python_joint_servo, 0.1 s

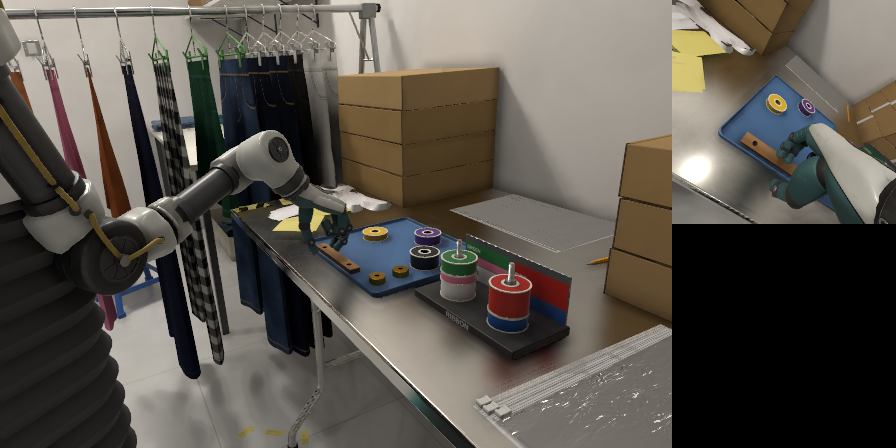R joints 17 -4 90 -24 -73 34, 524 -263 42, 0 0 -100, 83 -55 0, 30, tips 15 24 124, 24 69 126, 6 69 126, -10 40 66, -21 39 60. Torso joints 343. Base. Camera -191 -707 384, 81 47 -34, 48 -87 -6
arm.servo_j([0.293, -0.063, 1.568, -0.420, -1.280, 0.593])
arm.gripper.move(0.030)
arm.move_thumb(0.015, 0.024, 0.124)
arm.move_index(0.024, 0.069, 0.126)
arm.move_middle(0.006, 0.069, 0.126)
arm.move_ring(-0.010, 0.040, 0.066)
arm.move_little(-0.021, 0.039, 0.060)
torso.move(0.343)
base.move(0.000, 0.000, 0.000)

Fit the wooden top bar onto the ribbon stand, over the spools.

arm.servo_j([0.280, -0.061, 1.541, -0.424, -1.242, 0.610])
arm.move_index(0.024, 0.069, 0.125)
arm.move_ring(-0.010, 0.040, 0.067)
arm.move_little(-0.020, 0.039, 0.060)
